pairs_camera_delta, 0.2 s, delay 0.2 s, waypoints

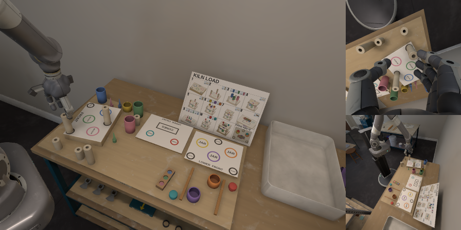R -476 -26 959, -10 72 69, -68 -56 48, 64, tips 0 -45 176, 30 42 178, 0 43 178, -30 42 178. Base. Camera 1711, 8 -74 -67

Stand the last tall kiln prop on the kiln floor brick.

position x=+68 y=+73 z=-42 rotation rx=-0.3 ry=-0.1 rz=+0.0 grip=+1 thumb thumb_x=+0 thumb_y=-1 thumb_z=+0 index index_x=+0 index_y=+0 index_z=+0 middle middle_x=+0 middle_y=+0 middle_z=+0 ring ring_x=+0 ring_y=+0 ring_z=+0 | base forward=+0 left=+0 turn_left=+0.0
